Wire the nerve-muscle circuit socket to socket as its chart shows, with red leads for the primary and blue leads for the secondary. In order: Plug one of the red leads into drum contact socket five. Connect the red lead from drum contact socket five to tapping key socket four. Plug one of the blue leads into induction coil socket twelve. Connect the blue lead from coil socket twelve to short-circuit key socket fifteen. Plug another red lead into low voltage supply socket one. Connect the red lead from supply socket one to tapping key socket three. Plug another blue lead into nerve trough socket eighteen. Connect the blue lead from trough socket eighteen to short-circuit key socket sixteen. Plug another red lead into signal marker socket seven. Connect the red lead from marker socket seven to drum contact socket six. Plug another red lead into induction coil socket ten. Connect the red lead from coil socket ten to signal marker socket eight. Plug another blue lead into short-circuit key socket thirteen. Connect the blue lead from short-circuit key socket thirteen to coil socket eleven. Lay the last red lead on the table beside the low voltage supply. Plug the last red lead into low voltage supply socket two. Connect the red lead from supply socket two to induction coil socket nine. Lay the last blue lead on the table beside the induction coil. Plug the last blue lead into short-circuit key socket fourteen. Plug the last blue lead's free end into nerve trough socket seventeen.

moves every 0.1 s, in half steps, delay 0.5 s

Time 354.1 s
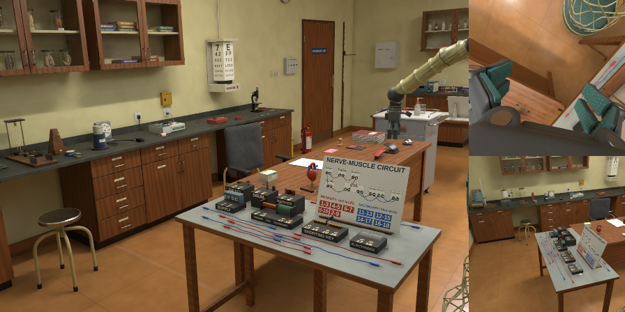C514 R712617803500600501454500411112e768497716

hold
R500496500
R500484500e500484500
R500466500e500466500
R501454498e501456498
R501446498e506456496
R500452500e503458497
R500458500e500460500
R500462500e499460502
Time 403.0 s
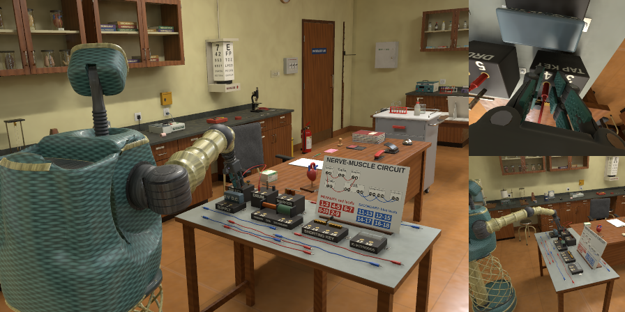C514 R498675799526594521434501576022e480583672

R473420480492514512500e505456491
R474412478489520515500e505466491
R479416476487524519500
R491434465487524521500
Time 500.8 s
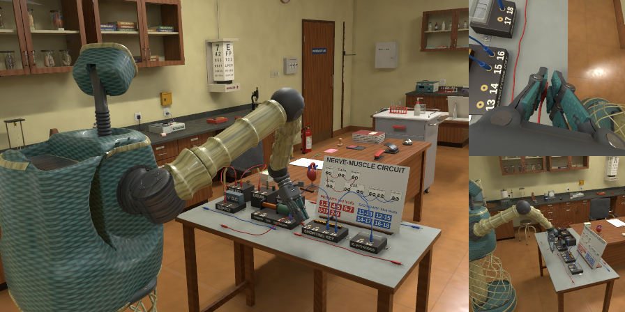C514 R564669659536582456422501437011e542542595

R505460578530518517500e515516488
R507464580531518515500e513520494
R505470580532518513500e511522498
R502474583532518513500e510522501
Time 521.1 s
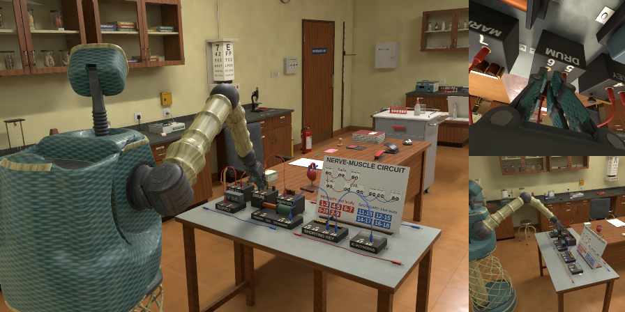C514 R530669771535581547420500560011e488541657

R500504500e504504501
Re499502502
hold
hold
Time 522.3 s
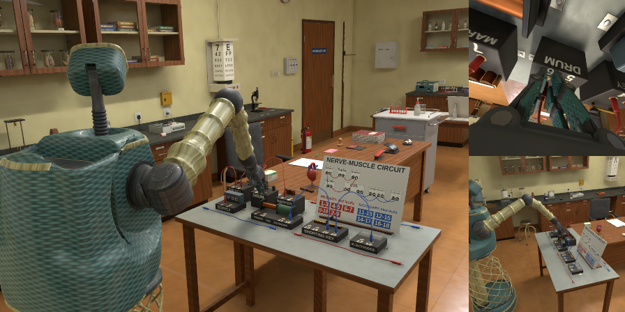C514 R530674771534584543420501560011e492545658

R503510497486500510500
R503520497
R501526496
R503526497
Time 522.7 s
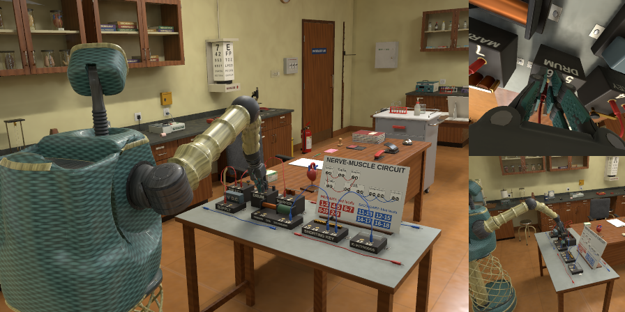C514 R530674771523593530420501560011e508553654

R503526497
hold
hold
R501514496
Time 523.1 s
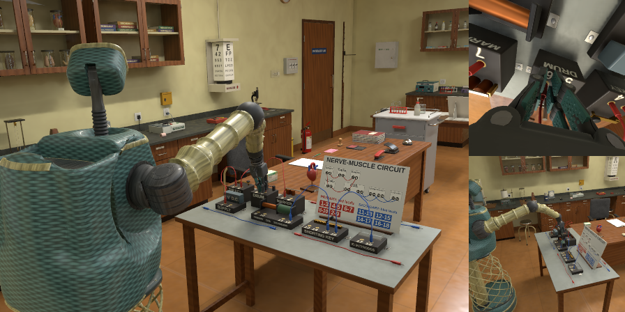C514 R530674771518595524420500560011e512559653

hold
R501512496
R501502496
R501496496
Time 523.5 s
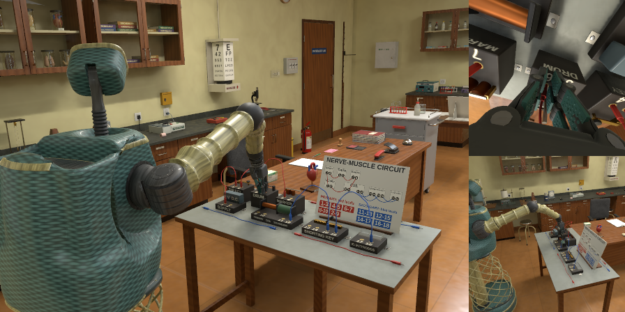C514 R530675771518595524420500560011e512560654

Re508504496
hold
R503496497
hold
R503496497500500500511
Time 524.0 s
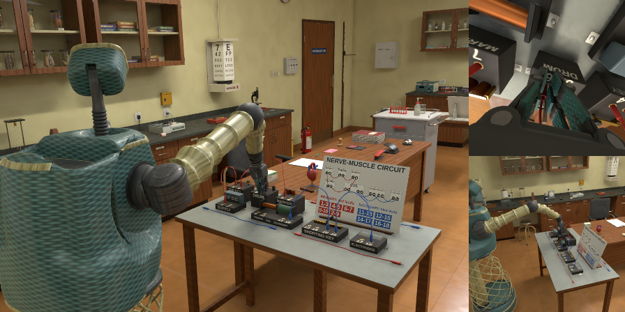C514 R530675771518596523420500560011e512560654

hold
hold
hold
hold
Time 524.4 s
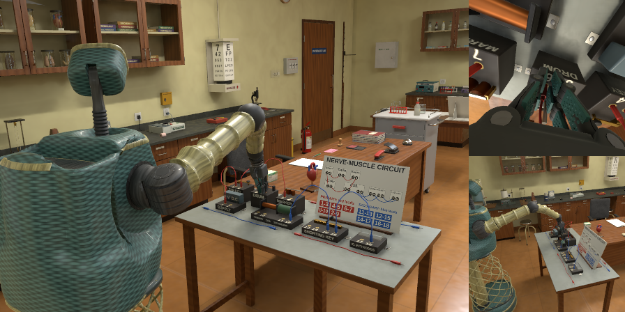C514 R530675771517596522420500560011e513561653

hold
hold
R497500501
R496496501
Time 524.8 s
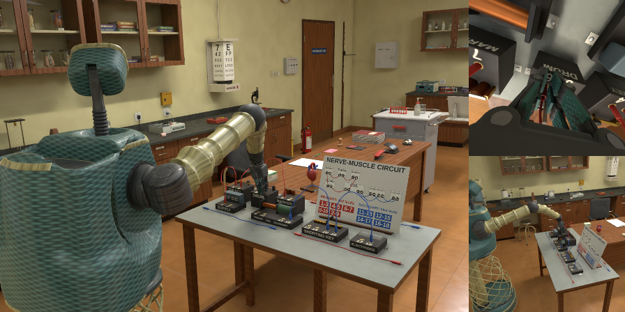C514 R530675771517596523420500559011e513561653

R495490496
R494480492500502500500
R489464488497504501500
R484446484494508504500
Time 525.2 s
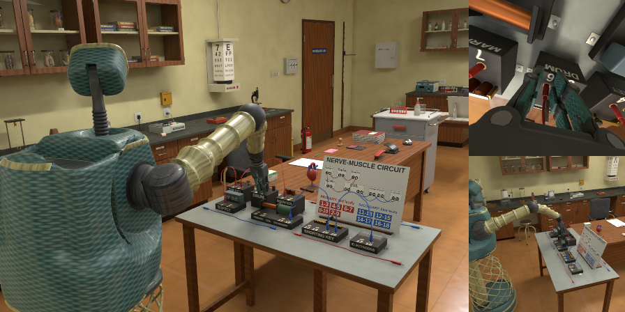C514 R531675770517596523420500560022e513560653

R479426480491516508500
R478416478488522511500
R479410480487526514500e498466487
R485410482484530516500e500476487
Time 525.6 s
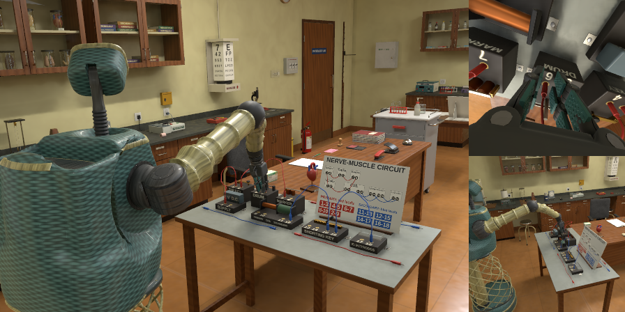C514 R530672769517596522421500561022e513558652

R496414475483532518500
R501414471485530520500
R510418463487530521500
R520428458489530520500
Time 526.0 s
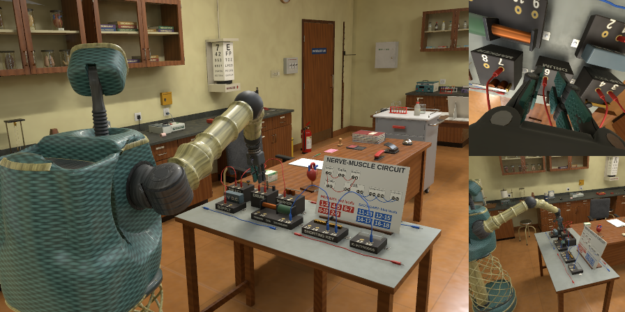C514 R525656765514598514429500571022e511548649

R527446452489530520500
R531464447489530521500
R534488442490530522500e555500455
R536512436493530521500
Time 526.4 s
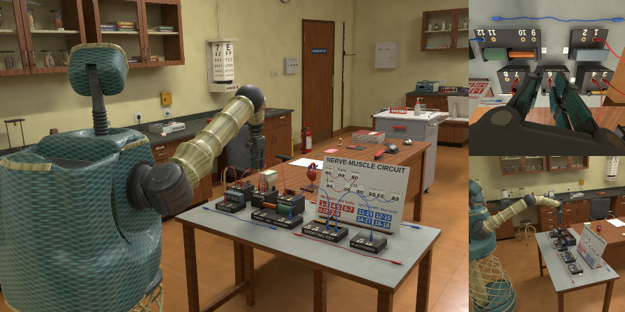C514 R524637760502600502447500585022e512542646

R540528431495530521500
R541532429496530524500
R541532429496530524500
R543534430497530522500
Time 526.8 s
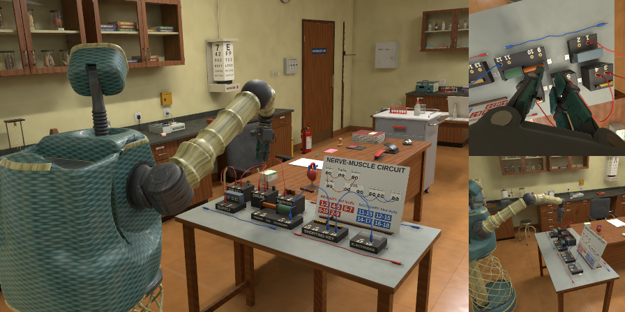C514 R530626749487599496468500595022e518537638

R543534430499530523500e568520424
R541534429501530523500e571524416
R541534427503530522500e568526411
R542534426503530522500
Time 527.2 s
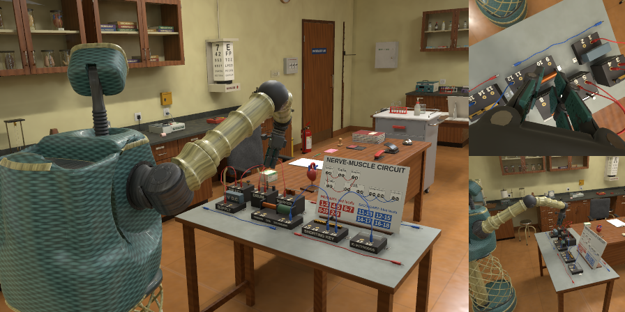C514 R539632734470595498491499600022e532538625

R541534427505530523500
R541532429506530521500
R541536427508530520500
R539542429508530520504
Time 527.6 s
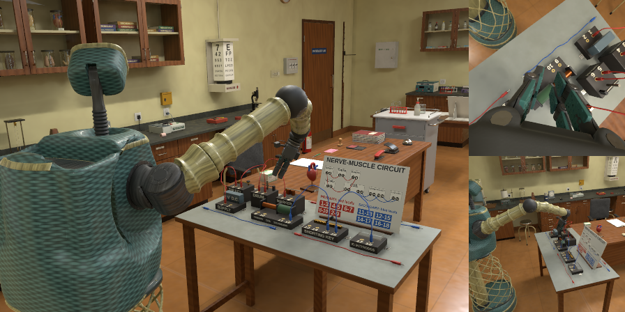C514 R548640718455589507514500599022e547541609

R534550436510528520500
R532558443511528518510e540562408
R529566451511530518500e536572413
R525570456511528516504e529574419
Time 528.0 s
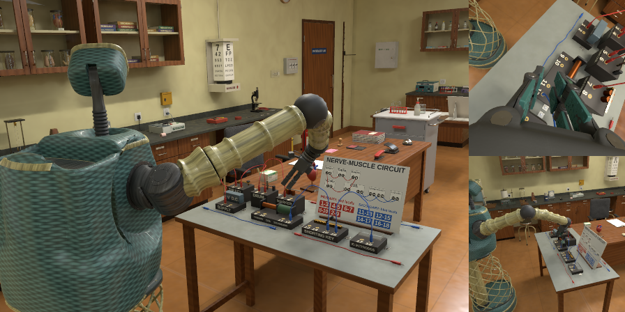C514 R557648702444580522537500593022e559547588

R519570462512524515500e522568440
R513570473509518510500e516562459
R505568485504512506500
R499564496503506503500
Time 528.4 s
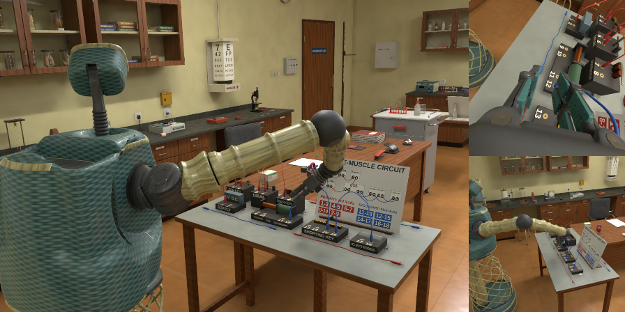C514 R565660689441569541557500582032e569558567

R497556501
R497546503
R497530501
R495518503
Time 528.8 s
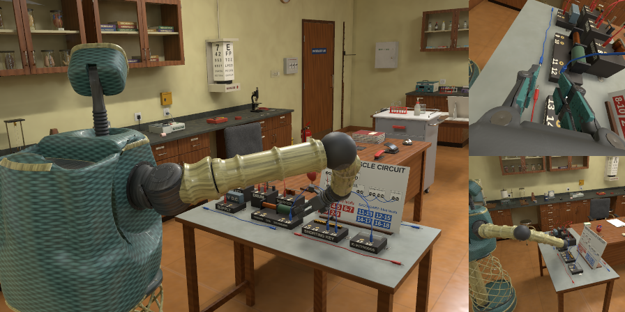C514 R568676682442560555569500572036e574573553

hold
hold
hold
R491510503499496502493
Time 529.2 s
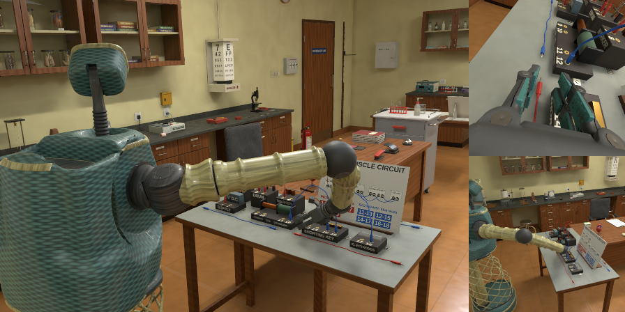C514 R568687681442559557570500571036e575580556

R485518506497492501482
R477530507497488501500
R478530509497488501500
R488524504497492501500
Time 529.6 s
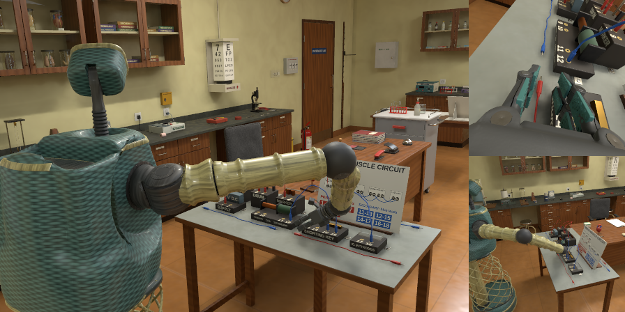C514 R568688681443559557571499571036e575581556

R496516499
R501512498
R500508500
R497504501
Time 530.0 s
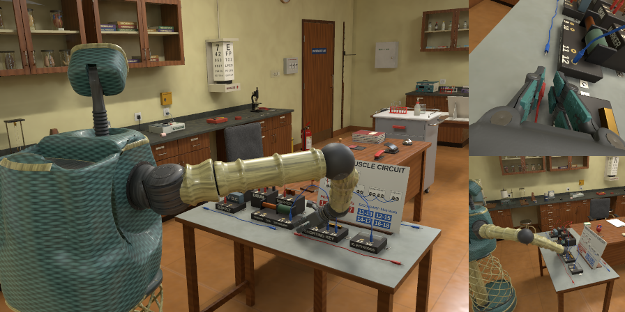C514 R565693683439559553566500575018e575583560

hold
R497504501500500500482
hold
R496504501
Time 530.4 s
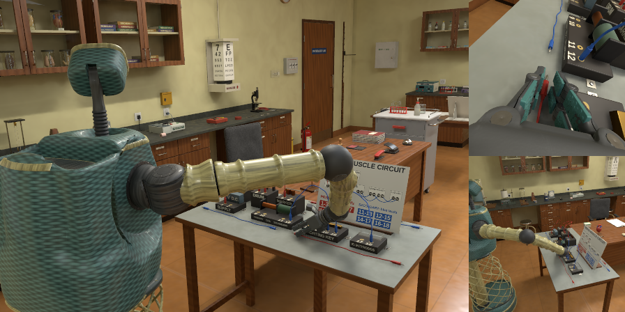C514 R565696683438559551564501577018e574585564

hold
hold
R496496501
R496488499
